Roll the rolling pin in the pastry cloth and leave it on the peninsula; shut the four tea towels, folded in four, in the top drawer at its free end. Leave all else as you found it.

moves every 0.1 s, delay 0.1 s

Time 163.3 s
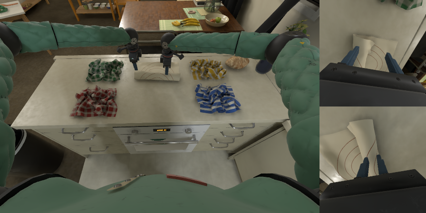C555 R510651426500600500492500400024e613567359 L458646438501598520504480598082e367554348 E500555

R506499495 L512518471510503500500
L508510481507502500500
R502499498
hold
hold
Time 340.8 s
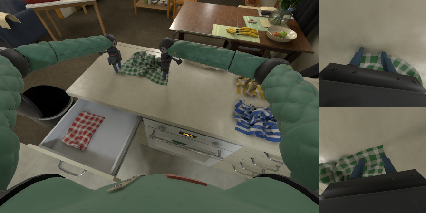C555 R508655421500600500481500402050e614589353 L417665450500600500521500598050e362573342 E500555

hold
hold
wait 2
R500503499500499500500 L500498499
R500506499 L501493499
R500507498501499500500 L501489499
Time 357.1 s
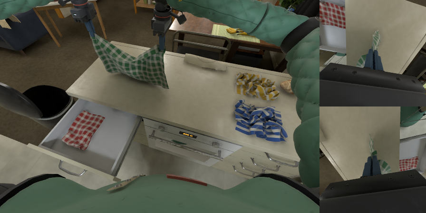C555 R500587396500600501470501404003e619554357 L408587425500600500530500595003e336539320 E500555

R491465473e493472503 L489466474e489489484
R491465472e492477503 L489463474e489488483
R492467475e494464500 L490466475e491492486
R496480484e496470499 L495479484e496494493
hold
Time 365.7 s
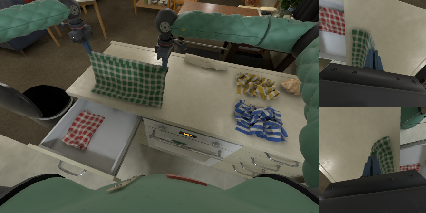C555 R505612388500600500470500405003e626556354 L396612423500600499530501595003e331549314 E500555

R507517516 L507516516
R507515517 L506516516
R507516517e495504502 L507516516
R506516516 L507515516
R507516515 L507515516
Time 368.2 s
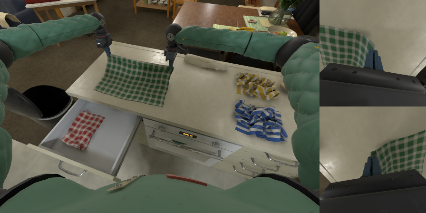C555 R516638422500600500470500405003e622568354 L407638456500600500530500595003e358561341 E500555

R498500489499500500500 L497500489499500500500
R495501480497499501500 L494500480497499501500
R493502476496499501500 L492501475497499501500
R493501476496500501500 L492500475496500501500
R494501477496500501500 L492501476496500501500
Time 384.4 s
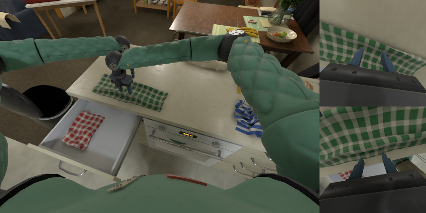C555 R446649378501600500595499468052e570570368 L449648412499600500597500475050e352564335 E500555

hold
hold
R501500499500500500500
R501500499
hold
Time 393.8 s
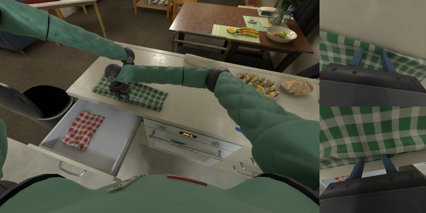C555 R442664376500600500596500471052e566603359 L452663410500600500596500471050e373531349 E500555

hold
hold
R501499499
R501494500 L501500500e500507501
R501489501 L501499501e497511500
R503491507 L501499501e499510501
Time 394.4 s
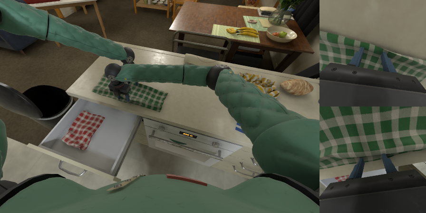C555 R442663376500600500596500471052e566601360 L452662410500600500596500471050e372531349 E500555

R505496512 Le500507501
R505503509 L502502499e501510502
R502506503 L502503499e497514500
R501508499 L501504499e495517499
R500507498 L500503499e497516500
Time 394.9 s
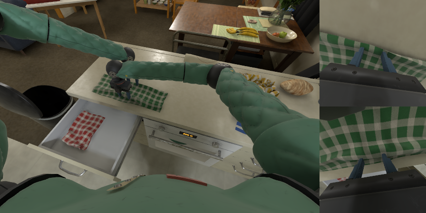C555 R443662380500600500596500471052e567600360 L452663411500600500596500471050e370535349 E500555

R501505499 L500502498e498512500
R501502499 Le501505501
R501501499500500501500
hold
R501500499
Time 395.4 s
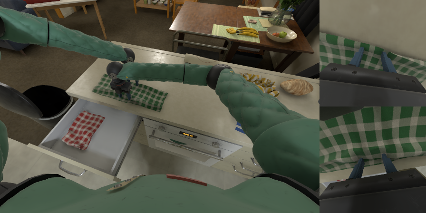C555 R443664380500600500596500471052e567601360 L452664411500600500596500471050e369538348 E500555

hold
R501501499 L501501499
R501502499 L501502499
R501503499 L501503499
R501504499 L501504499
R501504499 L501504499
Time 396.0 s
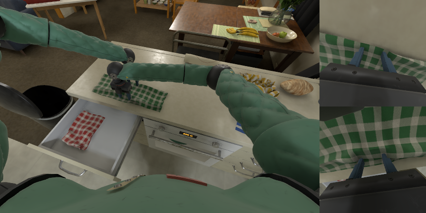C555 R443664380500600500596500471052e567602360 L452664411500600500596500471050e369538348 E500555

R501504499 L501503499
R501504499 L501504499
R501505499
R501504499500500500492 L501504499500500500494
hold
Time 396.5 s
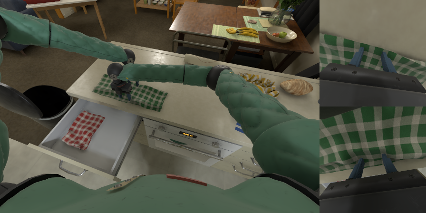C555 R443665380500600500596500471053e567602360 L452665411500600500596500471050e369539349 E500555

hold
hold
R501504499500500500492 L500503499500500500492
R501503499
hold
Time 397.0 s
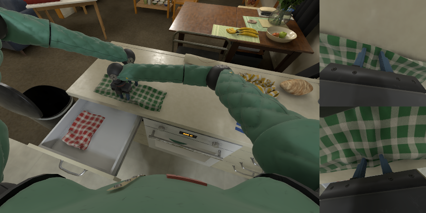C555 R443665380500600500596500471038e566602360 L452665412500600500596500471037e369539349 E500555

hold
R501503499500500501492 L500504499500500500492
hold
R501504499
L501503498
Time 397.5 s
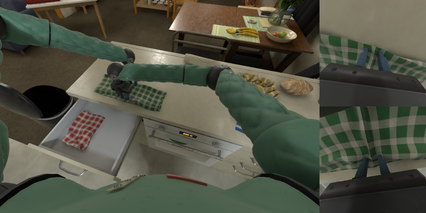C555 R443665380500600500596500471030e566602360 L452665412500600500596500471030e369539349 E500555

R501503499500500500492 L501503498500500500492
L500504499
hold
hold
R501504499500500501492 L501503498500500501492
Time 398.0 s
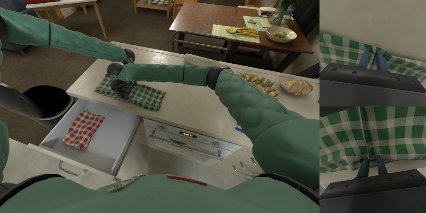C555 R443665380500600500596500471023e566602360 L452665412500600500596500471022e369539349 E500555

hold
L501504498
hold
R501503499500500500493 L500504499500500500494
hold
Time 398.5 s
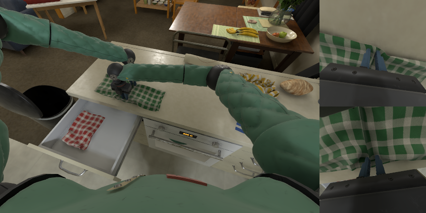C555 R443665380500600500596500471012e566602360 L452665411499600500596501471009e369539349 E500555

hold
hold
R500504499500500501494 L500503499
hold
R501504499500500500495 L501504499500500500495
R501503498500500500495
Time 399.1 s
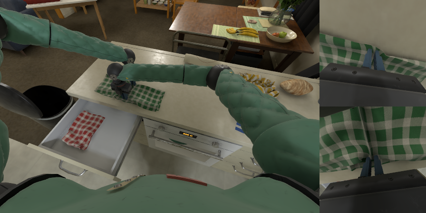C555 R443665380500600500596500471010e566602360 L452665412499600500596500471008e369539349 E500555

R501503498500500501495
R501504499
hold
L500503498
R502504499
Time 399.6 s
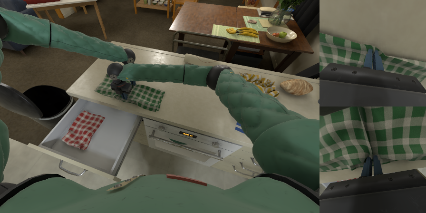C555 R442665380499600501596501471008e567602360 L452665412499600500596500471005e369539349 E500555

L501504499
hold
hold
hold
hold
hold
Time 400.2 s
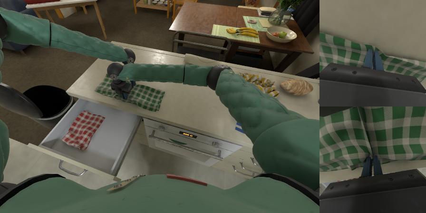C555 R443665380499600500596501471002e567602360 L452665412499600500596500471005e369539349 E500555

R501503499 Le506497503
Le512490506
Le515486507
Le516485507
R502501499 L500502498e512489505
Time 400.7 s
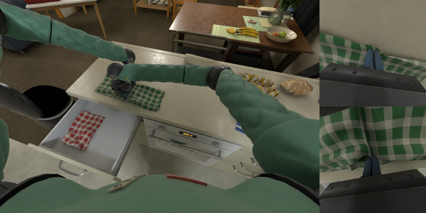C555 R443665380499600501596501471002e567602360 L452665412500600500596500471005e373534350 E500555

R501500499499500499500 L500500499e510491504
R501498499 L500499499500500499500
R501496499 L501496499
R501492499 L500492498
R501488498 L501488498
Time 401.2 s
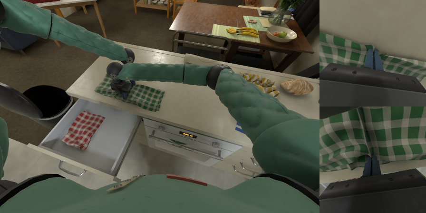C555 R443664380500600500596499471002e566601360 L452664411501600500596499471003e375529351 E500555

R501487498 L501488498
R501486499 L502486499
R501481500 L502481499e500490498
R501475499 L501475499e500486497
R501473499 L501473499
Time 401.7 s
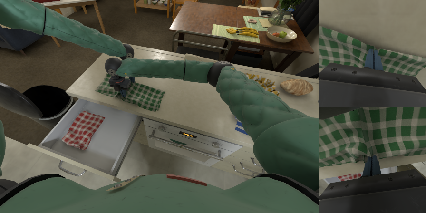C555 R443657380500600500596500471002e567597361 L452657411501600500596499471002e374524349 E500555

R501473499 L501472499
R501473499 L500474498
R501473499 L500473499e497488495
R500473499 L501473499e499487496
R501473499 L502472499e499488496
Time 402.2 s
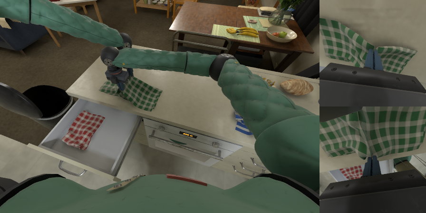C555 R443642380500600500596500471002e567590364 L452643411501600500596499471002e371516345 E500555

R501473499 L501473499e497490495
R501473499 L501473499e498490495
R501472499 L501472499
R501473499 L501473499
R501474499 L501474499
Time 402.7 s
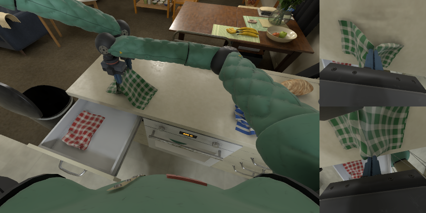C555 R443628380500600500596500471002e567583366 L452628411501600500596499471002e368508341 E500555

R501473499 L501474499e500489496
R501472499e496491502 L501472499
R501472498e496487503 L501472498
R501474498e498476505 L501472498
R500474499e499466506 L501473499e502487495
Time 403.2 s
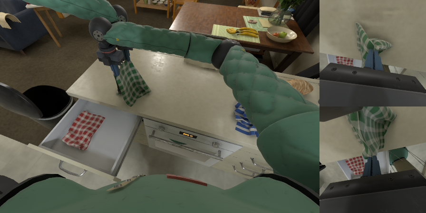C555 R443614380500600499596500471002e566577367 L452614411501600500596500471002e366502337 E500555

R501478499e499474504 L501473499e499493496
R502489499e499489502 L501476499e493504497
L501486499e494509500
hold
R501500499
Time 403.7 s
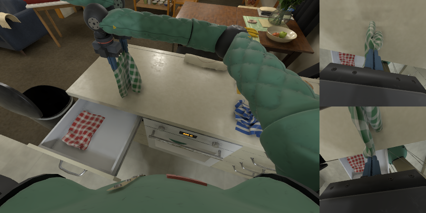C555 R443605380500600500596500471002e567566369 L452601411501600500596499471002e364499334 E500555

hold
hold
hold
L501500498
L501500498
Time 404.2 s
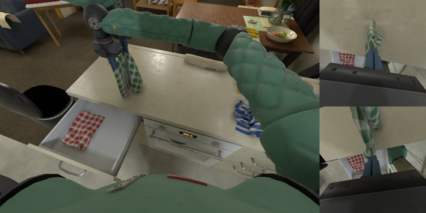C555 R443605380500600500596500471002e567566369 L452601411501600500596499471002e364499333 E500555

L501500498
hold
hold
hold
hold
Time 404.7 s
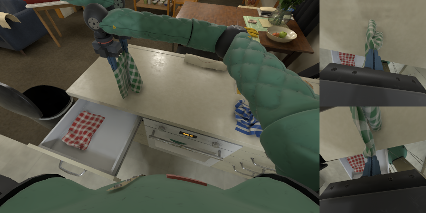C555 R443605380500600500596500471002e567566369 L452601411501600500596499471002e364499333 E500555

hold
hold
hold
hold
hold
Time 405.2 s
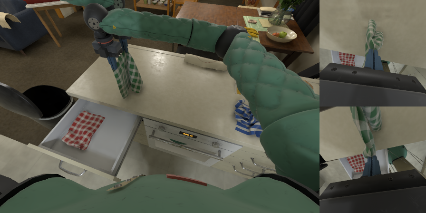C555 R443605380500600500596500471002e567566369 L452601411501600500596499471002e364499333 E500555

hold
hold
hold
hold
hold
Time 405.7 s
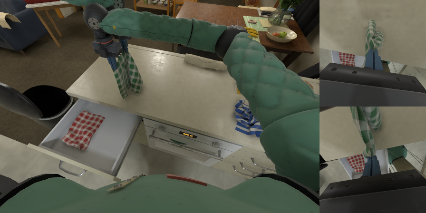C555 R443605380500600500596500471002e567566369 L452601411501600500596499471002e364499333 E500555

hold
R503497494500496500500 L498499495500496500500e494510500
R504494489500491500500 L495497491500491500500e486516497
R504492486500489500500 L492497489501489500500e482521496
R504493487500489500500 L492496489501489501500e484520496
